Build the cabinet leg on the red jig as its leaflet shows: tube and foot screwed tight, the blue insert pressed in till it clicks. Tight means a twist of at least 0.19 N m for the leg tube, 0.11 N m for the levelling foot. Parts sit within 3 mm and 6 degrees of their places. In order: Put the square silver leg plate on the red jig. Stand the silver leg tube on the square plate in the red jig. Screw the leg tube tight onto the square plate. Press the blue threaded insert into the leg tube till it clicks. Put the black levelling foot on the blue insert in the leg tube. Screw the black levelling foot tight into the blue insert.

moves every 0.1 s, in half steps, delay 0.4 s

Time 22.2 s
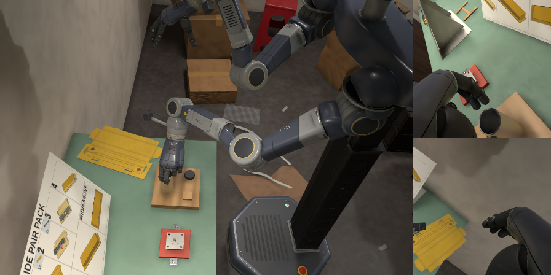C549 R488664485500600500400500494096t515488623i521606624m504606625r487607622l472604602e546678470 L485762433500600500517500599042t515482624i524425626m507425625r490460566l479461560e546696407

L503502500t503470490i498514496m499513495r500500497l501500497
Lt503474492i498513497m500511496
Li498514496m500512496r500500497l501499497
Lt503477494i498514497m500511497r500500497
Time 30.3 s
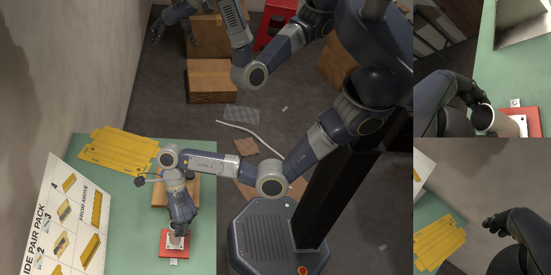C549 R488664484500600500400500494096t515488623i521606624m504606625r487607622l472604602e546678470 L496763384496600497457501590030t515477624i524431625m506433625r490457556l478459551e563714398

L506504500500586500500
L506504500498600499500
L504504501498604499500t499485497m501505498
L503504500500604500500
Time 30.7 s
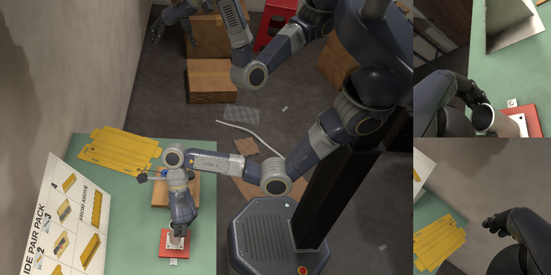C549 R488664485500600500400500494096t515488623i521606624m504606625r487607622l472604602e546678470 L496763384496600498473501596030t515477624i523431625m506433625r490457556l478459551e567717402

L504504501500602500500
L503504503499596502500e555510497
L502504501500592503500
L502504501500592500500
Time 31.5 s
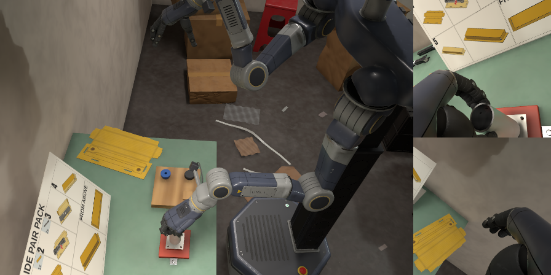C549 R488664484500600500400500494096t515488623i521606624m504606625r487607622l472604602e546678470 L495763383497600503594502535030t515477624i523431625m507432625r490457556l478459551e598728398

L503506503501604498500
L503504503503606500500
L503504503501606498500
L503504503500598500500
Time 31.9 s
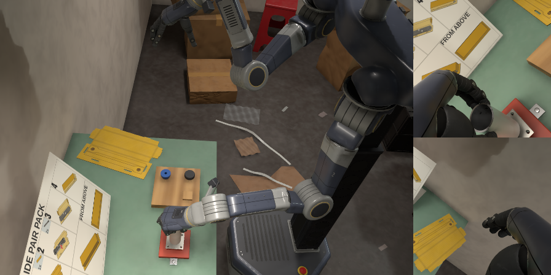C549 R488664485500600500400500494096t515488623i521606624m504606625r487607622l472604602e546678470 L495763383500600503593501464030t514477624i523431625m507432625r490457556l478459551e594725389

L505504504500580500500
L506502502501556498500t502486497
L506502502501530498500
hold
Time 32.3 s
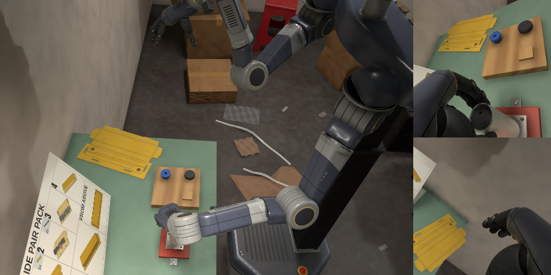C549 R488664484500600500400500494096t515488623i521606624m504606625r487607622l472604602e546678470 L494763384502600502540501408030t514476624i523431625m507432625r490457556l478459551e577713376

hold
L503498503500500500500
hold
hold
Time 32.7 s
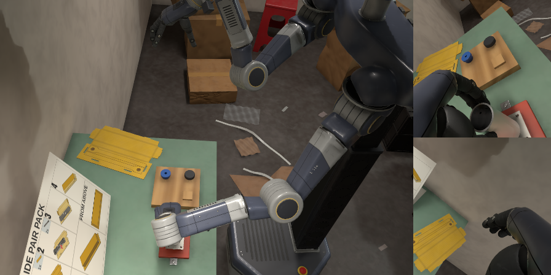C549 R488664484500600500400500494096t515488623i521606624m504606625r487607622l472604602e546678470 L494763384503600502506502400030t514477624i523431625m507432625r490457556l478459551e564703374

hold
L503498503
hold
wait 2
L504500501t501487497i500508498
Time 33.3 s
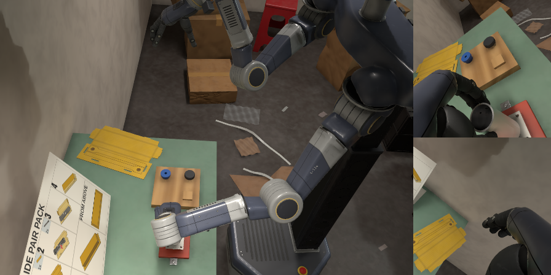C549 R488664484500600500400500494096t515488623i521606624m504606625r487607622l472604602e546678470 L494763384503600502506502400030t515477624i523431625m507432625r490457556l478459551e564703374

L506504502500496500500t501494499i500504499m500502499
L506504502500480500500t500501500i500499500m500499500
L504504501498460499500t500502500i499498500m500498500
L506504500500436500500t501503500i499496500m500497500
L504500501500414500500t501503500i500496500m500496500
L503496503499404502500t501503500i500496500m500495500r500502502l500501502
L503496503499402502500r500502506l500501503
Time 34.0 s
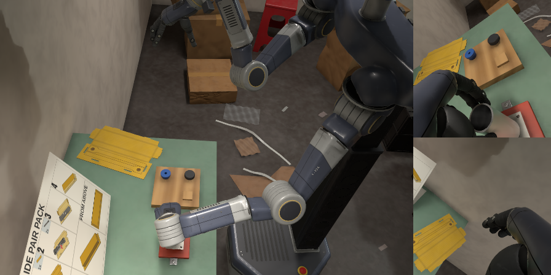C549 R488664484500600500400500494096t515488623i521606624m504606625r487607622l472604602e546678470 L495763384503600502517501401033t514478624i523430625m507431625r490457556l478459551e566705374

L503496503499402502500i501499500r500500505l501503504
L500498503497404500500m499500500r500501503l501501505
L502498501497406500500r500500502l500500503
L502498501497408500500r500500502l500500503
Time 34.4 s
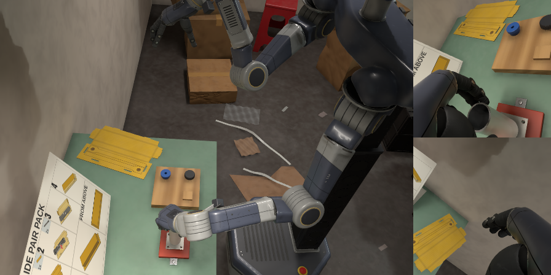C549 R488664484500600500400500494096t515488623i521606624m504606625r487607622l472604602e546678470 L495764384501600503574501432041t515482624i523425625m507426625r490458557l478459552e583718379

L502498504498406499500r500499503e506510545
L502498504498404499500t500499500r500500502l500500502e488506545
L502500504497406497500r500500502
L500500503497408497500
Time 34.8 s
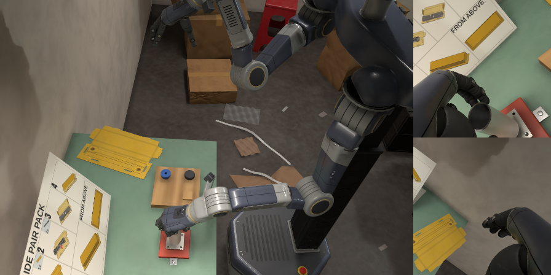C549 R488664484500600500400500494096t515488623i521606624m504606625r487607622l472604602e546678470 L495763383499600502600501499043t515482624i524425625m506425625r490459562l478460557e596726393

L500498500497406497500r500501501l501500501
L502498501498404499500r500501501
L502498501498402499500
L502498504500402497500
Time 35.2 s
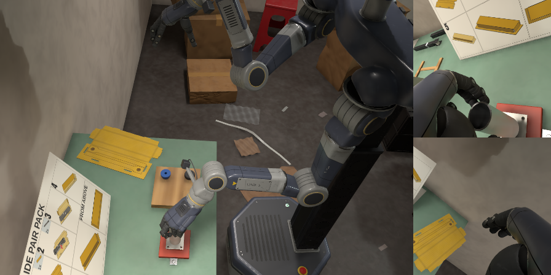C549 R488664485500600500400500494096t515488623i521606624m504606625r487607622l472604602e546678470 L495763384499600501575500566042t515482624i524425625m506425625r490459565l478461559e595728402

L502498504501404498500
L502498504501404498500
L503496505500420497500
L503496505500442497500
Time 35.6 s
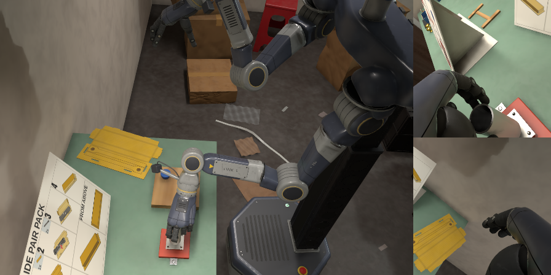C549 R488664484500600500400500494096t515488623i521606624m504606625r487607622l472604602e546678470 L495764383499600500511500599042t515482624i524425625m506425625r490460566l479461560e580724403

L503498503501466498500
hold
hold
hold
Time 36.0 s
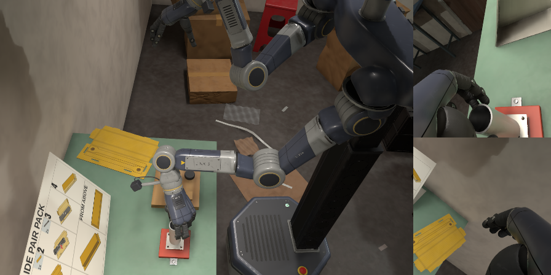C549 R488664485500600500400500494096t515488623i521606624m504606625r487607622l472604602e546678470 L495764384500600500449500586042t515482624i524425625m506425625r490460566l479461560e562713407

hold
hold
hold
L501498498
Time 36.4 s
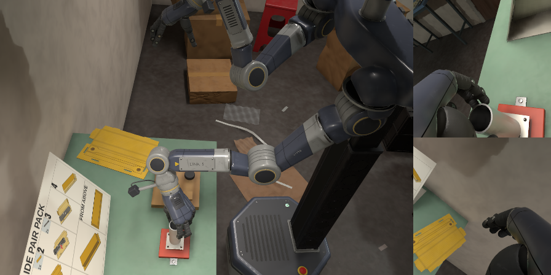C549 R488664484500600500400500494096t515488623i521606624m504606625r487607622l472604602e546678470 L495763384500600500440500580042t515482624i524425625m506425625r490460566l479461560e558710408

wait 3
Lt500495500i500505500m500504500
hold
Lt500495500i500505500m500504500
L504498501499502502500t500501500i500504500m500504500
L504498501499504502500t501492498i499504499m500503499l500500499
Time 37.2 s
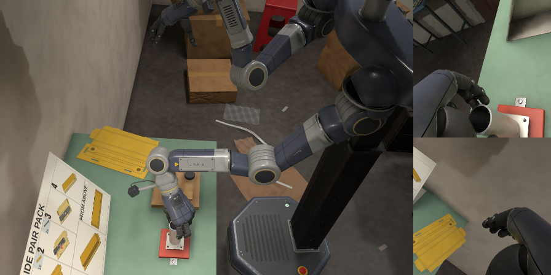C549 R488664484500600500400500494096t515488623i521606624m504606625r487607622l472604602e546678470 L495764383500600500441500580042t515482624i524425625m506425625r490460566l479461560e557710407

L504498501500510500500t501482496i499508498m500506498r500500497l500500497
L503498500500530500500t502474493i499510497m500508497
L503498500500554500500t501478494r500500497
L503500500500580500500i498512497m500509497r500500497l501499498
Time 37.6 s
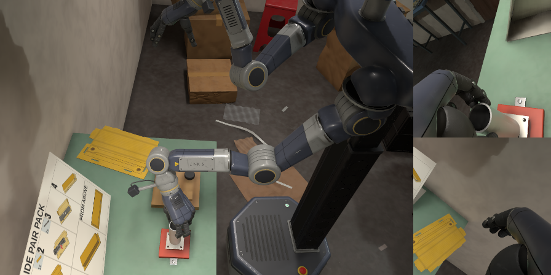C549 R488664485500600500400500494096t515488623i521606624m504606625r487607622l472604602e546678470 L495763384500600500441500581034t515479625i524430626m506430625r490460566l479461560e558710408

L503500500500598500500t501479494i498513497m500510497l501499498
L502500501500604500500t501481495i498512497m500508497r500500497l501499498
L502500501499604502500t501480494m500509497r500500497l500500498
L502500501499604502500t501478494i499513497l500500498
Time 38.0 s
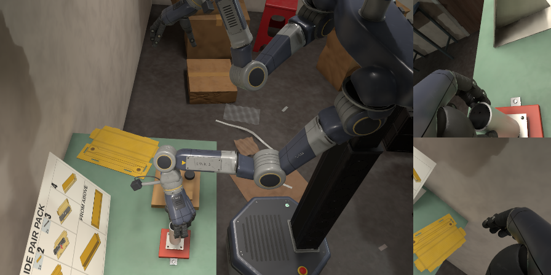C549 R488664485500600500400500494096t515488623i521606624m504606625r487607622l472604602e546678470 L495763383500600500461500592030t516476624i524430625m506431624r490460563l479461557e564715406

L502500501500604500500r500499497l500500498
L502498501500600500500t500480494i499512497l500500498e553510490
L502498501499594502500t500481495i498511497m500508498l500499498
L502500501500592503500t500482496m500507498r499499499
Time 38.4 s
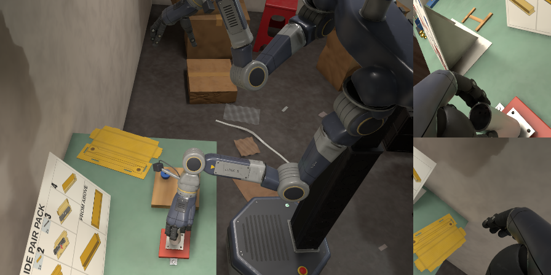C549 R488664484500600500400500494096t515488623i521606624m504606625r487607622l472604602e546678470 L495764383500600500537500593030t516476624i524430625m506432624r490460560l479460555e584725403

L502498501502592501500t500483496i498510498r499499499
L502498501501594498500i499510498l500499499
L502500501501600498500t500484496m499507498r500498499
L502500501503604500500t500485496m499506498
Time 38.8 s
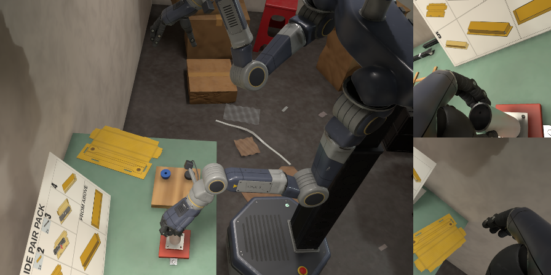C549 R488664484500600500400500494096t515488623i521606624m504606625r487607622l472604602e546678470 L495764383501600499591500541030t516476624i524430625m506432624r491459557l479459552e596728401

L503500503503606500500i499509498
L504500501501606498500t500486496
L504500501500604500500
L503498503500594500500t501484496
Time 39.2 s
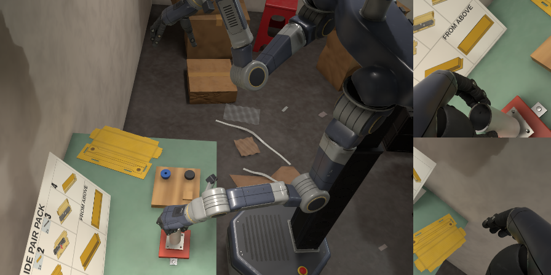C549 R488664484500600500400500494096t515488623i521606624m504606625r487607622l472604602e546678470 L495764384500600498595499470030t515476624i524430625m506431625r490458556l478458551e592726395

L504498501501574498500t501482496i499510498m500507498
L504498501501548498500t501484496i499509498m500506498
L504498501500522500500t501487497i499508498m501505499
hold
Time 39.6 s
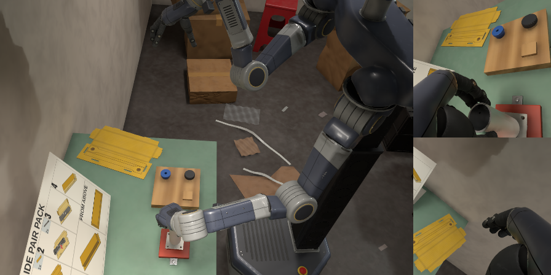C549 R488664484500600500400500494096t515488623i521606624m504606625r487607622l472604602e546678470 L495764384499600499544500410030t515476624i524431625m505432624r490457556l478458551e577716381

Lt501486497
L502498501t501484496i499509498m500506498
Lt500491498i499505499m500504499
Lt500499500i500501500m500501500
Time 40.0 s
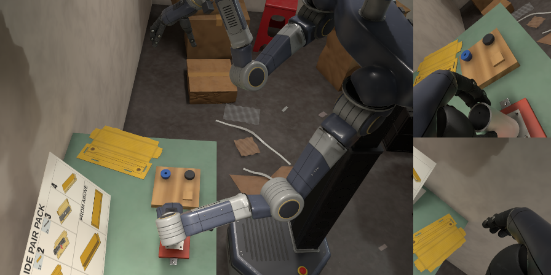C549 R488664484500600500400500494096t515488623i521606624m504606625r487607622l472604602e547678470 L495764384499600500507500400030t515476624i524430625m506431624r490457556l478458551e566708378

L503498503498490499500t500502500i500499500m500499500e508504494
L503498503498472499500t500503500i500497500m500497500
L503500500499450502500t500503500i500496500m500496500
L502498501499426502500t501503500i500496500m500496500
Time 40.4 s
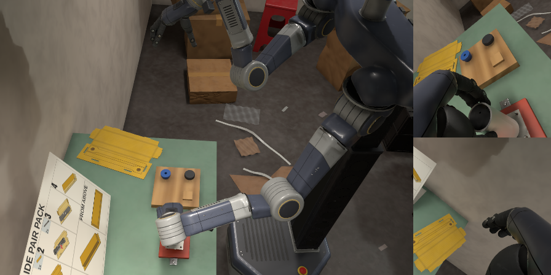C549 R488664484500600500400500494096t515488623i521606624m504606625r487607622l472604602e547678470 L495764384499600500507500400031t515477624i524430625m506431625r490457556l478458551e566708378

L503498503500410500500
L502498504502404501500r500501501l500501501
L502498504502404501500m500499500r500501502
L502496501500404500500r500502506l501502505
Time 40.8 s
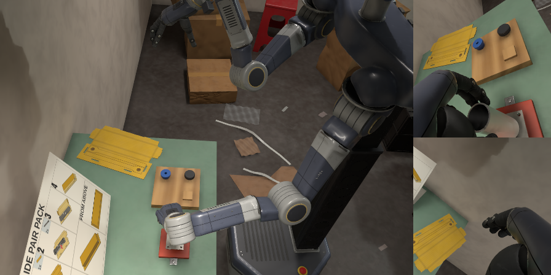C549 R488664484500600500400500494096t515488623i521606624m504606625r487607622l472604602e546678470 L495764383500600499535499406038t514480624i524427625m506427625r490457556l478458551e572712378

L502498501500404500500r500501504l500501504
L500498503499406502500r500502507l501502506
L500498503499408502500r500501505
L500498503500406500500l501501504e502504541
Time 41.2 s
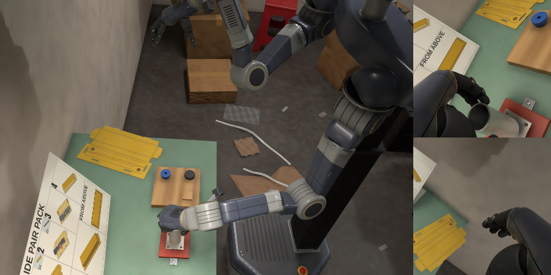C549 R488664484500600500400500494096t515488623i521606624m504606625r487607622l472604602e546678470 L495764384500600500589500454042t515482624i524425625m506425625r490458557l478459552e588724389

L502500501500404500500r500500502e482500540
L502500504498404499500
L502498504498402499500
L500498503498402499500
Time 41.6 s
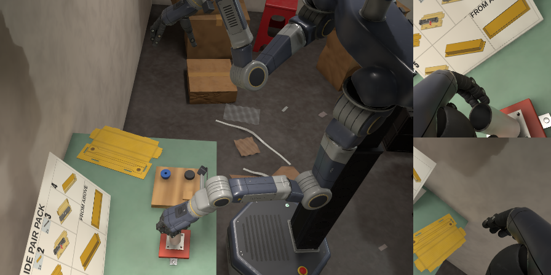C549 R488664484500600500400500494096t515488623i521606624m504606625r487607622l472604602e546678470 L495763383500600500597500525042t515482624i524425625m506425625r490460565l479461558e596728400

L500500503498402499500
L500498503500402497500
L503496503501404498500
L503498503501404498500
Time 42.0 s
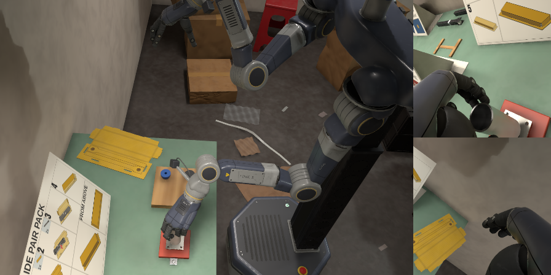C549 R488664485500600500400500494096t515488623i521606624m504606625r487607622l472604602e546678470 L495763383499600500554500584042t515482624i524425625m506425625r490460566l479461560e591727405

L503498505500410497500
L503496505500430497500
L502496504500454500500
L503496503500478500500
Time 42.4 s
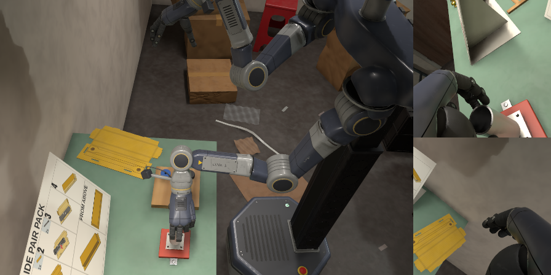C549 R488664484500600500400500494096t515488623i521606624m504606625r487607622l472604602e546678470 L495764383499600500483500599042t515482624i524425625m506425625r490460566l479461560e573721408

hold
L503498500
hold
Lt500495500i500505500m500504500
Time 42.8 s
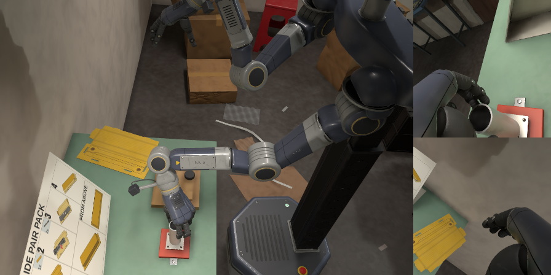C549 R488664485500600500400500494096t515488623i521606624m504606625r487607622l472604602e546678470 L495763384499600500440500580042t515482624i524425625m506425625r490460566l479461560e558711411

hold
Lt500495500i500505500m500504500
L503498500500502500500t500501500i500504500m500504500
Lt501490498i499505499m500504499r500500499l500500499
L503498500500504500500t502476494i498511497m499509497r500500497l500500498
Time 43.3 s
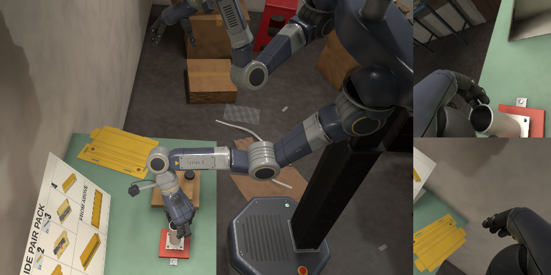C549 R488664485500600500400500494096t515488623i521606624m504606625r487607622l472604602e546678470 L495763384500600500440500580041t515481624i524426625m506426625r490460566l479461560e557710411

L502498501500516500500t503465488i498515495m499513494l501500497
L502498501499538502500t503470490m499512495r500500497
L504498501499562502500t502472491i498516496m500513496r500500497l501499497
L503500500500586500500t502475492m500511496r500500497
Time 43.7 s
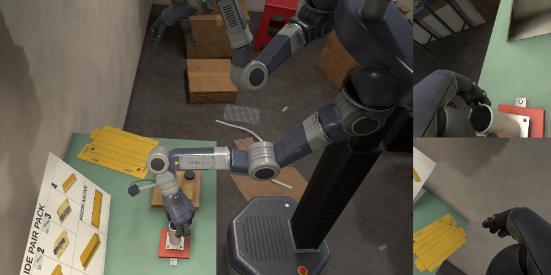C549 R488664485500600500400500494096t515488623i521606624m504606625r487607622l472604602e546678470 L495763384500600500441500580033t515479624i524431626m506431625r490460566l479461559e558710411

L503500500500600500500t501477493i498514496m500510497r500500497l500500498
L502500501500604500500t501481495i499512497m500508498r500500497l500500498
L502500501500606500500t500484496i499510498m500506498l500500498
L502500501500606500500t500486497i499509498r500499498l500499498
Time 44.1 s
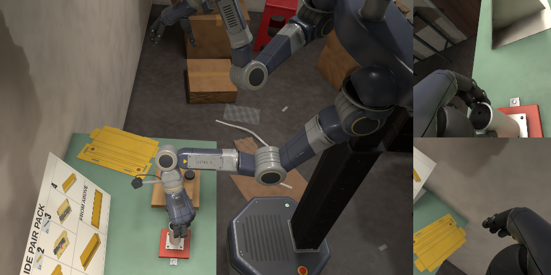C549 R488664485500600500400500494096t515488623i521606624m504606625r487607622l472604602e546678470 L495763384499600500466500594029t516475624i524431625m506432624r490460562l479461556e565716410

L502500501499604502500t500487497i499508498m500505498l500499498
L502500501499602502500t500488497m500504499r499499498e548508478
L502498501500600500500r499499499l500499499e528500461
L502500501502596501500t500486497i499509498m500505499e509496455
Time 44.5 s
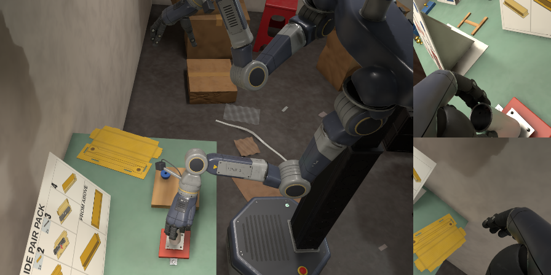C549 R488664484500600500400500494096t515488623i521606624m504606625r487607622l472604602e546678470 L495763383500600500542500591030t516476624i524431626m506432625r491460559l479460553e585726406

L502500501502594501500t500484496i499510498m500506498r500498499l500499499
L503500500501598498500m500507498
L503500503501602498500
L503500503501604498500
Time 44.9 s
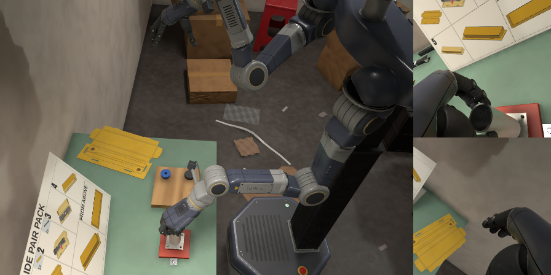C549 R488664484500600500400500494096t515488623i521606624m504606625r487607622l472604602e546678470 L495763384500600499594500534031t515477624i524430625m506432625r490459557l479459551e596728401

L504500501501606498500
L504500501501606498500
L504500501501604498500
L504498501501586498500t501485497i499509498m500506498
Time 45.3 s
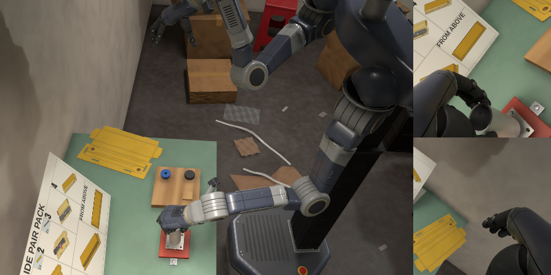C549 R488664484500600500400500494096t515488623i521606624m504606625r487607622l472604602e546678470 L495763384500600499595500470030t515476624i524431626m506432625r490457556l478458551e591725391

L503498503501562498500
L503498503500534500500
hold
hold
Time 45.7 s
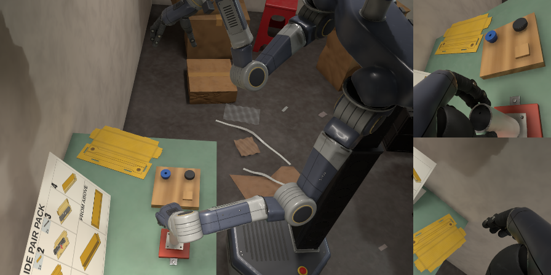C549 R488664484500600500400500494096t515488623i521606624m504606625r487607622l472604602e546678470 L495764384499600499535500406030t514476624i524431626m506432625r490457556l478458551e574713378

Lt501486497i499508498m500505499
Lt501489498i499507499m500504499
Lt500496499i500503499m500502499
L502500501500496500500t500501500i500499500m500499500
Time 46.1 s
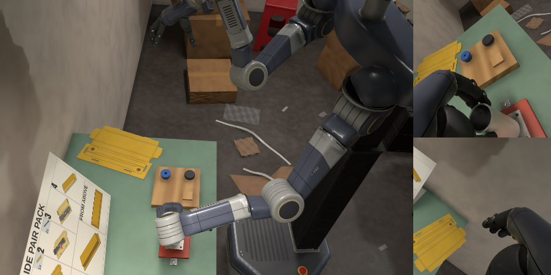C549 R488664484500600500400500494096t515488623i521606624m504606625r487607622l472604602e546678470 L495763384500600500506500400031t514477624i524431626m506432625r490457556l478458551e566707376

L503500503500482500500t500502500i500498500m500498500
L504498501500464500500t500503500i500497500m500497500
L504498501500438500500t500504500i500496500m500496500
L502498501499416502500t501503500i500495500m500495500r500501502l500501501
L502498501499406502500r500502506l500502505e577554539
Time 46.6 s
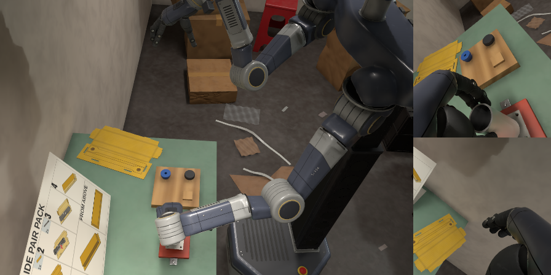C549 R488664484500600500400500494096t515488623i521606624m504606625r487607622l472604602e546678470 L495764384500600500508500400032t514478624i524430626m506431625r490457556l478458551e566707376

L500498503500404500500t501500500m500498500r500501505l500502504
L500498503500402500500i499500500r500501503l501501506
L502498501500402500500r500502503
L502498501500406500500r500502504l501500504
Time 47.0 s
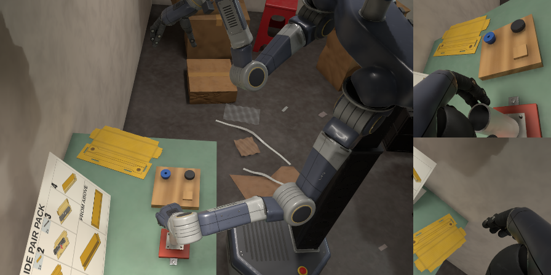C549 R488664484500600500400500494096t515488623i521606624m504606625r487607622l472604602e546678470 L495764384500600500550500414041t514482624i524426626m506427625r490457556l478459551e579717380

L500498503500408500500r500501503l500500502
L500498503499406502500r500500502e511510543
L502500501497404500500r500499501l500500501e491504545
L503502503498404499500r500499501
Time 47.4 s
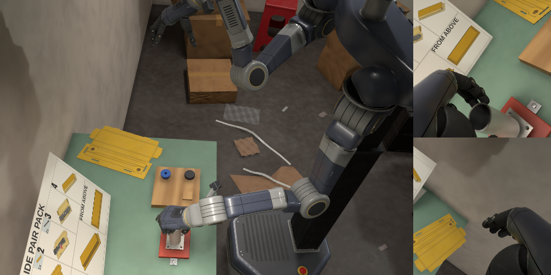C549 R488664484500600500400500494096t515488623i521606624m504606625r487607622l472604602e546678470 L495764383500600500596500471043t515482624i524424626m506424625r490459562l479461557e593726392

L502500504500404497500
L500500500498402499500r500500501
L500498500498402499500
L502498501498404499500
